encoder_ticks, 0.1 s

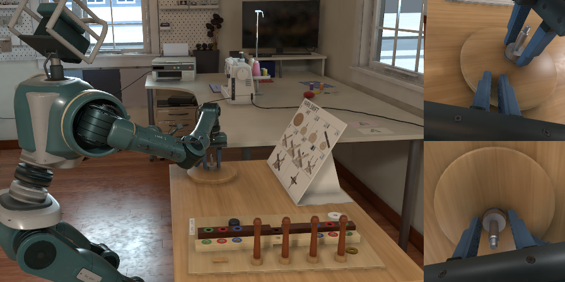R joints 63 3 -52 62 -133 105 158, 555 -42 43, 0 -1 -100, -91 41 -1, 41. L joints 29 27 -38 99 -125 47 -18, 538 34 35, 51 -70 -51, -80 -59 1, 12. Torso joints 265. Base. Camera -391 -1362 625, 56 78 -29, 81 -59 -1
2760,2084,1462,2752,531,3242,3842,41,2373,2353,1610,3178,630,2584,1845,12,265,0,0,2048

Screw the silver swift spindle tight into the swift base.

2776,2092,1430,2747,563,3227,3668,41,2374,2352,1607,3173,628,2588,1845,12,265,0,0,2048
